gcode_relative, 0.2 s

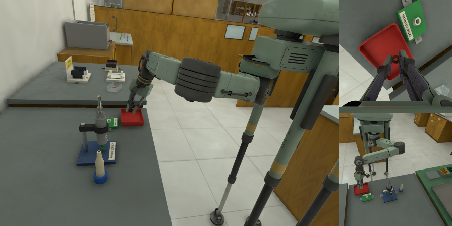R 693 -108 59, 32 -7 -94, 91 -26 33, 15. Base. Camera 556 690 467, -4 -89 -46, -99 -1 11

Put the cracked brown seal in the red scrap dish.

G91 G1 X-0.1 Y-0.1 Z-17.5 A0.0 B0.0 C0.0 S0.0
